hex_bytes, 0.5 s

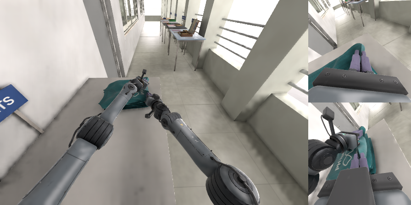R -36 445 567, -35 19 92, 84 49 22, 7. L -71 442 746, 20 38 90, 81 46 -37, 8. Base. Head 18 42. Camera 1353, 0 67 74, 100 0 0

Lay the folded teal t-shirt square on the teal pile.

7F98037FE800800800A3E80280F800800800800A47800800800800800
